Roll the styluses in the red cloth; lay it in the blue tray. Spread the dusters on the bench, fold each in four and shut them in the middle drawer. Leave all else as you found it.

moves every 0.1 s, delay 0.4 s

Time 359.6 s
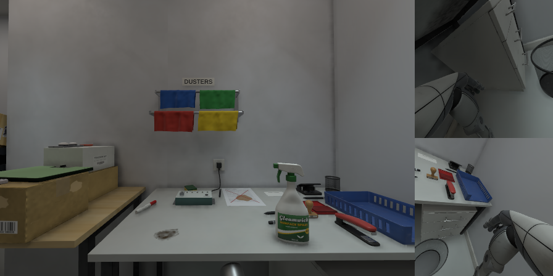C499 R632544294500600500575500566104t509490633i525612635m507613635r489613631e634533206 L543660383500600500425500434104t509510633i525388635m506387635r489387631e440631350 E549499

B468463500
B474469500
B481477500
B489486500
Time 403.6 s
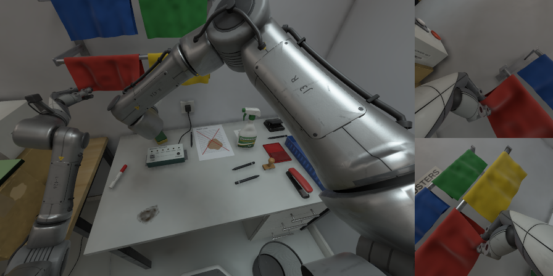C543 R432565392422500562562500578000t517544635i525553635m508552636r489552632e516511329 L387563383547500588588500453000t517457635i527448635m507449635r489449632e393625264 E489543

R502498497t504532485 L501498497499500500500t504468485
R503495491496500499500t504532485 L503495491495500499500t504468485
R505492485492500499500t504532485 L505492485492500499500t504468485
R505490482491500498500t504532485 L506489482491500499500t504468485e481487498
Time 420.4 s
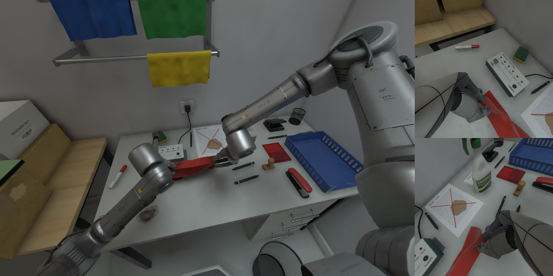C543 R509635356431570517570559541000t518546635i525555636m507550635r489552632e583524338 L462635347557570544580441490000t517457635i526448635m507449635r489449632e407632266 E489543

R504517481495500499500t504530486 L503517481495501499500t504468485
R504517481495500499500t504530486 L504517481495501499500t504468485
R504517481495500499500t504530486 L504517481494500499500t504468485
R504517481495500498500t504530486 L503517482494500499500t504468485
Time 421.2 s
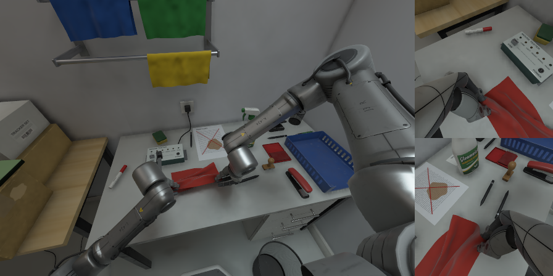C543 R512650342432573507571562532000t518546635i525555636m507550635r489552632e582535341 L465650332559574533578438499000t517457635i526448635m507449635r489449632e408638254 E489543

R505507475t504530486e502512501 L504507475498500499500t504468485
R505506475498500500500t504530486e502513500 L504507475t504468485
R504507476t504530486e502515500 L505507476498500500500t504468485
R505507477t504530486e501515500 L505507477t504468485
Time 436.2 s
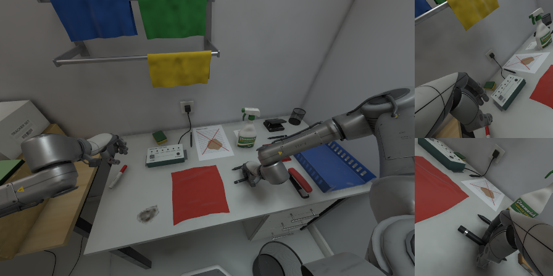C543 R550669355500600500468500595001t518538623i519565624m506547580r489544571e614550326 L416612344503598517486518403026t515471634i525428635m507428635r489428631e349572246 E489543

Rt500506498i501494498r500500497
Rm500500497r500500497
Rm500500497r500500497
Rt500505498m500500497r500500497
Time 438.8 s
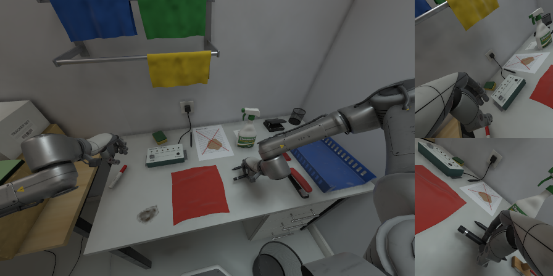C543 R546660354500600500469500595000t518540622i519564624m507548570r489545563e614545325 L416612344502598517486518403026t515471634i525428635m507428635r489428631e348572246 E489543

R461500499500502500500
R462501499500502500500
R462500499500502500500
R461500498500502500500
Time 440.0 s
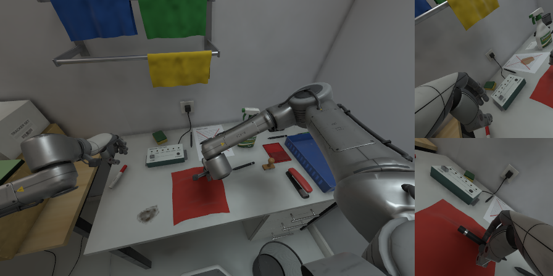C543 R498659354500600500478500597000t518540623i519564624m507548570r489546562e574556343 L416612344503598517486518403026t515471634i525428635m507428635r489428631e349572246 E489543

R501513500
R502513499
R501513499
R501512499
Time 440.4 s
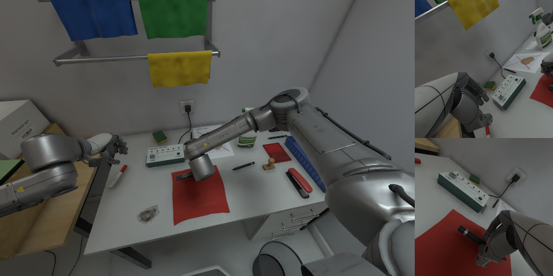C543 R486661354501600499480501598000t518540623i519564624m507548570r489546562e562560345 L416612344503598517486518403026t515471634i525428635m507428635r489428631e349572246 E489543

R501508500
hold
hold
hold
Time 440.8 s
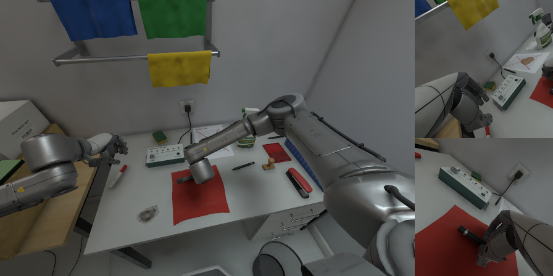C543 R486667354501600499480501598000t518540623i519564624m507548570r489546562e560564344 L416612344503598517486518403026t515471634i525428635m507428635r489428631e349572246 E489543

R501499499
hold
R502499499
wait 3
R501500499
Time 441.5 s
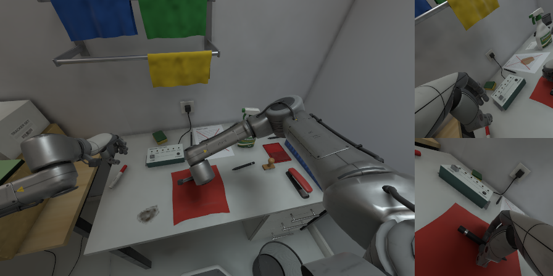C543 R486668354500600500480500598000t518540623i519564624m507548570r489546562e560566344 L416612344503598517486518403026t515471634i525428635m507428635r489428631e349572246 E489543

R501501499t501506498
Rt500503498i500498498m500500502r500499502
Rt500496499i500502499m500500506r500498506
Rt499492500i500506500m500500507r500498508
Rt498492500i499506500m500500504r500498507
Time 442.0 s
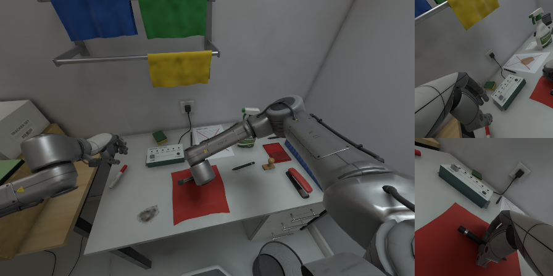C543 R486668354500600500480500598000t518540623i519564624m507548570r489546562e560566344 L416612344503598517486518403026t515471634i525428635m507428635r489428631e349572246 E489543

Rm500500502
Rt500498500m500500502r500500502
Ri500500501
Ri500499500m500500502
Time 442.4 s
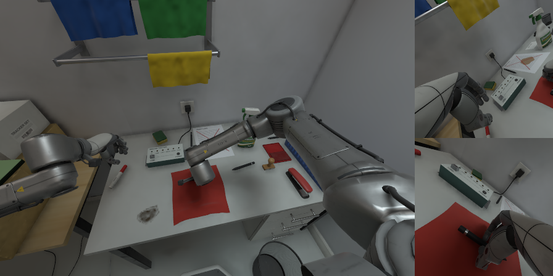C543 R486669354500600500480500598007t517535622i519568623m507547576r489544568e560566344 L416612344503598517486518403026t515471634i525428635m507428635r489428631e349572246 E489543

Ri500499500m500500502
hold
R501498500
R501493500m500500501
R501487499
R501483499
R504483500t500499500i500501500
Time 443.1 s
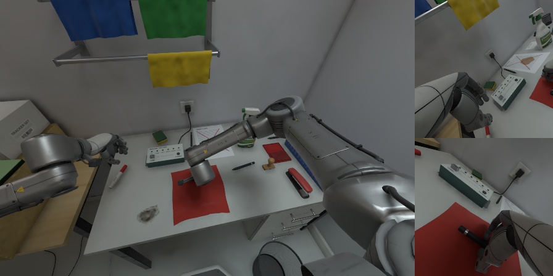C543 R486668354500600500480500598011t517531622i518570624m507547579r489543571e560566344 L416612344503598517486518403026t515471634i525428635m507428635r489428631e349572246 E489543

R517484505500499500500
R532486510500498500500e528480499
R543487513500497500500e537476497
R544488512500497500500
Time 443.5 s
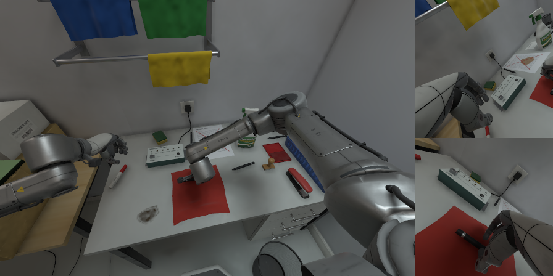C543 R486663354500600500480500598011t517531622i518570624m507547580r489543571e561563344 L416612344503598517486518403026t515471634i525428635m507428635r489428631e349572246 E489543

R543487512500497500500
R542488512500497500500
R541494512500497500500
R540501512500497500500
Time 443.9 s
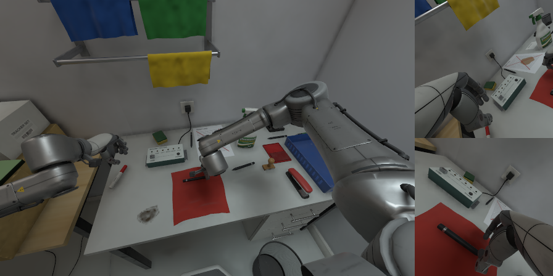C543 R499658359500600500477500597012t516530622i518571624m507547580r489543571e571555344 L416612344503598517486518403026t515471634i525428635m507428635r489428631e349572246 E489543

R539505512
R539506512500498500500
R539506511500498500500
R539505511500498500500
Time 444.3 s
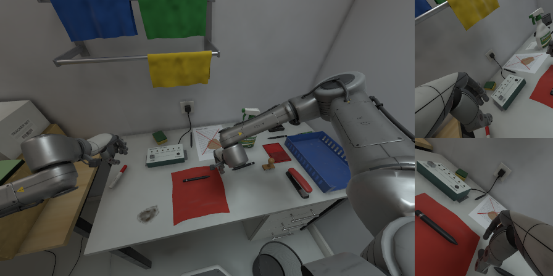C543 R516655364501600500472500596012t516530622i518571624m507547580r489543571e587548340 L416612344503598517486518403026t515471634i525428635m507428635r489428631e349572246 E489543

R539505511500498500500
R538505511500498500500
R538505511500498500500e514494491
R535506510500498500500
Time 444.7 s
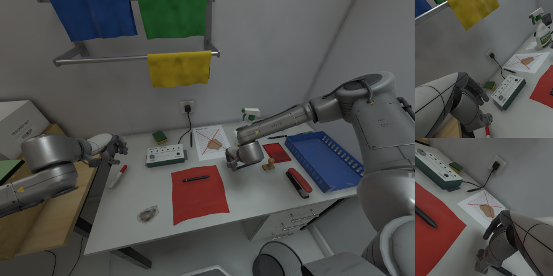C543 R531658369501600500469500595012t516530622i518571624m507547580r489543571e599546335 L416612344503598517486518403026t515471634i525428635m507428635r489428631e349572246 E489543

R523510507
R510516502
R501519499
R500518499500500500500
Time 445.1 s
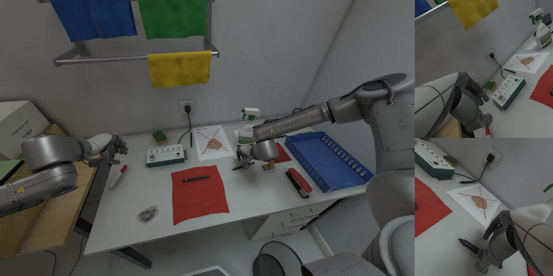C543 R547660374501600500467500594012t516530622i518571624m507547580r489543571e607544330 L416612344503598517486518403026t515471634i525428635m507428635r489428631e348572246 E489543

R499511499
hold
hold
hold
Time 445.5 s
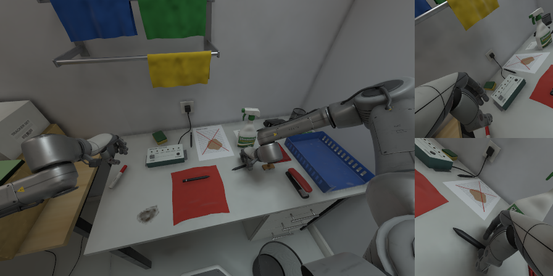C543 R551667375501600500466500594012t516530622i518571624m507547580r489543571e609547329 L416612344503598517486518403026t515471634i525428635m507428635r489428631e349572246 E489543

hold
R501500499
hold
R500500499
R500501499
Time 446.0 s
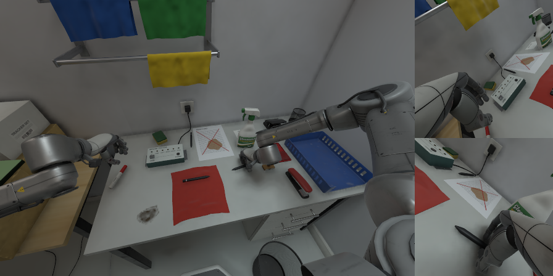C543 R551669375501600500466500594012t516530622i518571624m507547580r489543571e608549329 L416612344503598517486518403026t515471634i525428635m507428635r489428631e349572246 E489543

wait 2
Rt500501500i500499500
Rt501505500i500496500
hold
Rt501505500i501496501
Rt501505500i501496501
Ri501496500
Rt501505500i500495500
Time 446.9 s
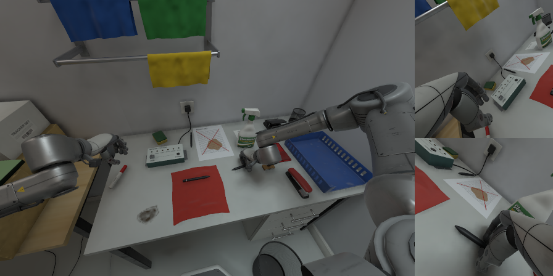C543 R551669375501600500466500594009t517533622i518569623m507547580r489543571e608550329 L416612344503598517486518403026t515471634i525428635m507428635r489428631e349572246 E489543

Rt500501500i500495500
Rt500502499i500498499m500500499r500500499
Rt500505498i500497498m500500497r500500497
Rt500505498m500500496
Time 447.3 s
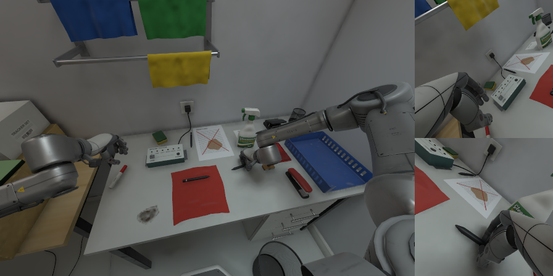C543 R551669375501600500466500594001t518538622i519565623m507547580r489543571e608550330 L416612344503598517486518403026t515471634i525428635m507428635r489428631e349572246 E489543

Rt500506499i500496499r500500497
Rt500505499m500500497r500500497
Rt500505499m500500497r500500497
Rt500505498i501496499m500500497r500500497
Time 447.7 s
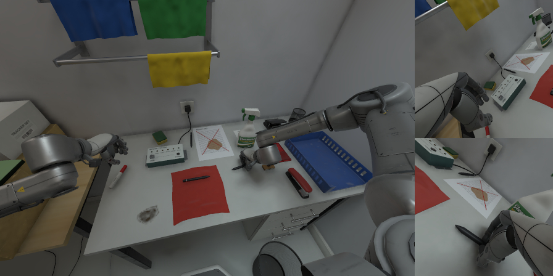C543 R551669375501600500466500594000t518539622i519564623m507547578r489543570e608550329 L416612344503598517486518403026t515471634i525428635m507428635r489428631e349572246 E489543

Rt500505498m500500497r500501497
hold
Rt500504499m500500497r500501498
hold
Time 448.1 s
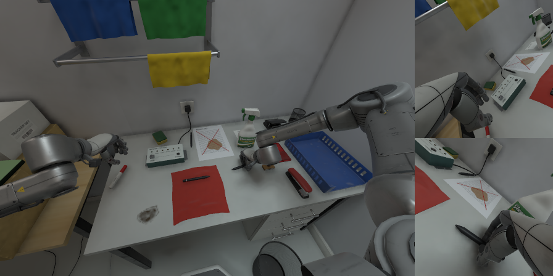C543 R551669375501600500466500594000t518539622i519564623m507547574r489543566e608550330 L416612344503598517486518403026t515471634i525428635m507428635r489428631e349572246 E489543

Rt500505499m500501498r500501499
R500496499
R500493499
R500490499
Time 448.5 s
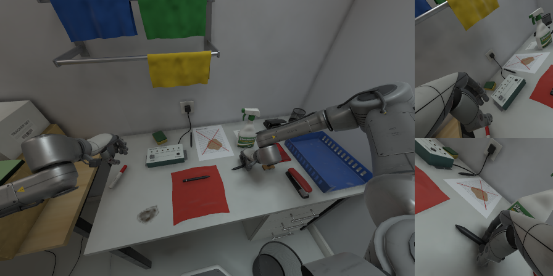C543 R551669375501600500466500594000t518539622i519564623m507547571r489545563e608550330 L416612344503598517486518403026t515471634i525428635m507428635r489428631e349572246 E489543

R500489499
R500488499
R500489499
R500490499t500504498
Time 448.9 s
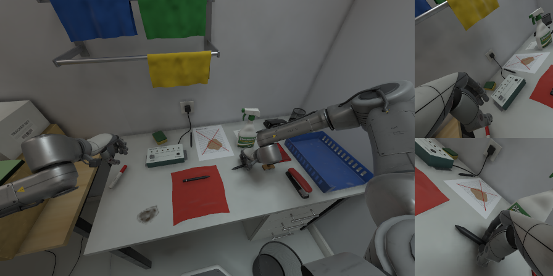C543 R551668375501600500466500594000t518540623i519564624m507548569r489545562e609549329 L416612344503598517486518403026t515471634i525428635m507428635r489428631e349572246 E489543

R500490500
R500493500
hold
hold
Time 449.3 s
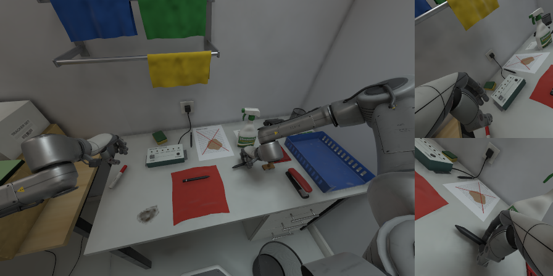C543 R551664375501600500466500594000t518540623i519564624m507548569r489545562e609545329 L416612344503598517486518403026t515471634i525428635m507428635r489428631e349572246 E489543

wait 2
R488496493500501500500
R475494488500502500500
R467493485500502500500
R468493485500503501500
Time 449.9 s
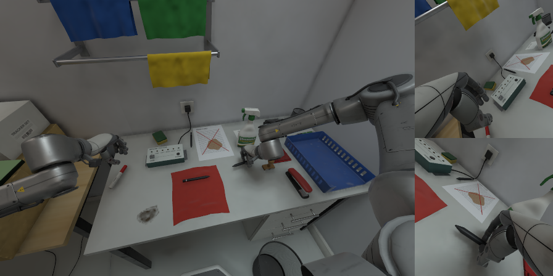C543 R551661375501600500466500594000t518540622i519564624m507548569r489545562e610543328 L416612344503598517486518403026t515471634i525428635m507428635r489428631e349572246 E489543

R468493485500503501500
R469494486e480506512
R467496486500502500500e475506514
R465498487500502500500
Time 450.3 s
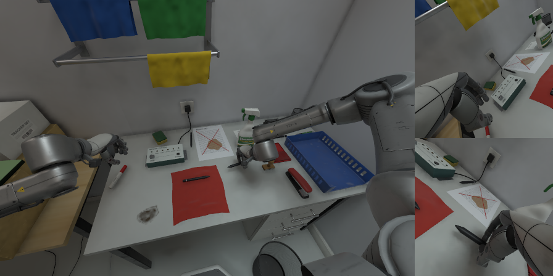C543 R543660372501600500468500595000t518540622i519564624m507548569r489545562e607545330 L416612344503598517486518403026t515471634i525428635m507428635r489428631e348572246 E489543

R464500486500502500500
R465500487500502500500
R465501486500502500500t499504498
R465501487501502500500t499504498
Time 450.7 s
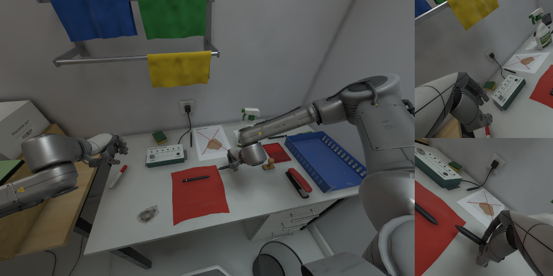C543 R529657366500600500471500596000t518540622i519564624m507548569r489545562e600546334 L416612344503598517486518403026t515471634i525428635m507428635r489428631e348572246 E489543

R465501487501502500500t499504498
R465500487500502500500t499504499
R465500487500502500500t499504499
R465500487500502500500t499505499
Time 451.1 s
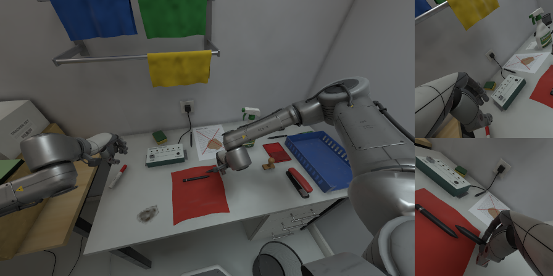C543 R515657361500600500474500597000t518540622i519564624m507548569r489545562e589551339 L416611344503598517486518403026t515471634i525428635m507428635r489428631e349571246 E489543

R465501486500502500500t499505498
R468501487t499505498
R479504492t499504498
R493508496t499504499
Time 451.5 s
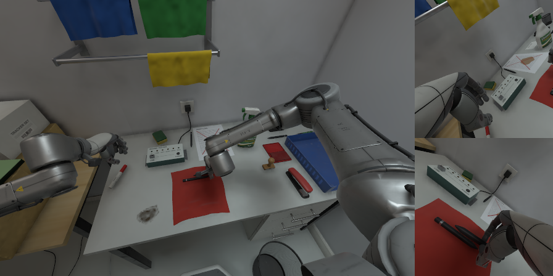C543 R500658356500600500477500597000t518539622i519564624m507548569r489545562e576556343 L416611344503598517486518403026t515471634i525428635m507428635r489428631e349571246 E489543

R501510499t499504499
R502510500t499504499
R501510500t499505498
R501510499t499505498
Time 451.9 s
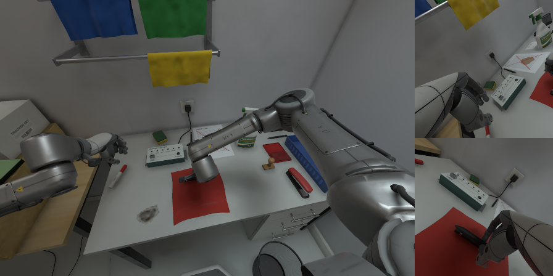C543 R488659351500600500479500598000t518539622i519564624m507548569r489545562e565561344 L416611344503598517486518403026t515471634i525428635m507428635r489428631e349571246 E489543

R501506499t499505498
Rt499504499
R501499499t499504499
Rt499504499
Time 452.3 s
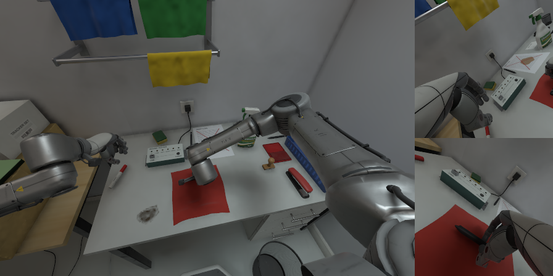C543 R488663352500600500479500598000t518539622i519564624m507548569r489545562e563564344 L416611344503598517486518403026t515471634i525428635m507428635r489428631e349571246 E489543

R501499499500501500500t499503499i500497499
Rt500501500i500499500
Rt500499500i500501500
hold
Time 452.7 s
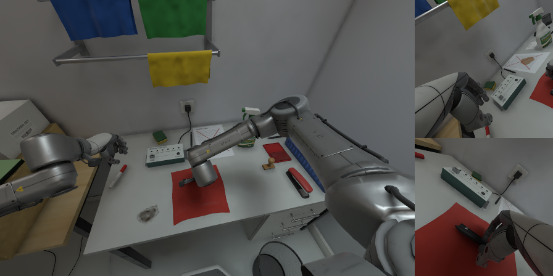C543 R488665351500600500479500598000t518539622i519564624m507548569r489545562e563565344 L416611344503598517486518403026t515471634i525428635m507428635r489428631e349571246 E489543

Rt500499500i500501500
Rt500499500i500501500
Rt500497500i500503500
Rt499494500i499505500m500499503r500499503
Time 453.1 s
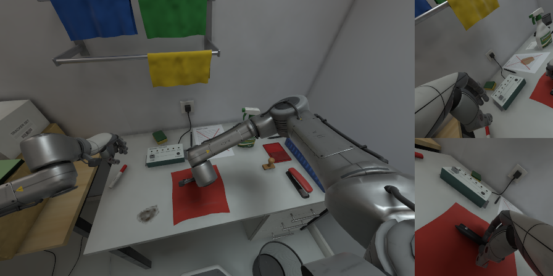C543 R488665351500600500480500598001t518539623i519564624m507548569r489545562e563565344 L416611344503598517486518403026t515471634i525428635m507428635r489428631e349571246 E489543

Ri499504500m500499506r500499505
Rm500500507r500499506
Rm500500506r500499505
Rm500500505r500499504
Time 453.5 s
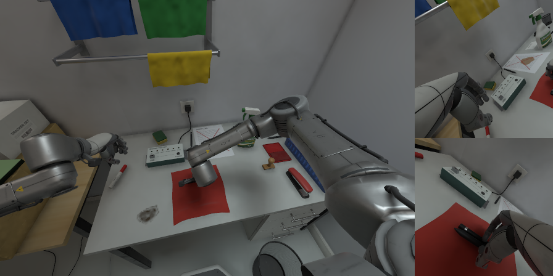C543 R488665351500600500480500598004t517537623i519566624m507548569r489545562e563565344 L416611344503598517486518403026t515471634i525428635m507428635r489428631e349571246 E489543

hold
hold
R501487499
R504476500t500499500i500501500
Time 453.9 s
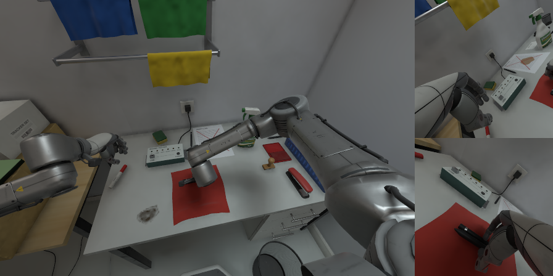C543 R488665351500600500480500598010t517532623i518570624m507547577r489544569e563565344 L416611344503598517486518403026t515471634i525428635m507428635r489428631e349571246 E489543

R517471503e517472502
R533474506
R541474507
R543475507
